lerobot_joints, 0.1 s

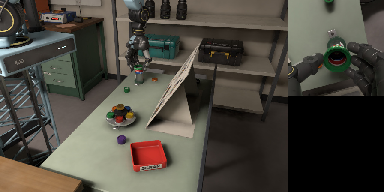R joints -48 40 13 115 -18 27 -94, 362 501 102, -1 0 -100, -98 19 1, 54, tips 0 -37 176, 30 30 177, 0 40 178, -30 31 177. Torso joints 629. Camera 960 -489 553, -44 76 -49, 87 50 -1
{"j1.pos": -48.2, "j2.pos": 40.2, "j3.pos": 13.1, "j4.pos": 115.3, "j5.pos": -18.5, "j6.pos": 26.9, "j7.pos": -94.3, "grip.pos": 36, "thumb_x.pos": 0.0, "thumb_y.pos": -37.2, "thumb_z.pos": 175.5, "index_x.pos": 30.3, "index_y.pos": 30.3, "index_z.pos": 177.4, "middle_x.pos": 0.0, "middle_y.pos": 40.4, "middle_z.pos": 178.5, "ring_x.pos": -30.3, "ring_y.pos": 30.6, "ring_z.pos": 177.3, "t1.pos": 629.1}

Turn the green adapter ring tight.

{"j1.pos": -53.8, "j2.pos": 39.5, "j3.pos": 6.6, "j4.pos": 115.6, "j5.pos": -10.4, "j6.pos": 25.7, "j7.pos": -74.4, "grip.pos": 26, "thumb_x.pos": 0.0, "thumb_y.pos": -29.2, "thumb_z.pos": 174.5, "index_x.pos": 30.3, "index_y.pos": 29.9, "index_z.pos": 177.5, "middle_x.pos": 0.0, "middle_y.pos": 31.6, "middle_z.pos": 177.3, "ring_x.pos": -30.3, "ring_y.pos": 30.0, "ring_z.pos": 177.2, "t1.pos": 629.0}
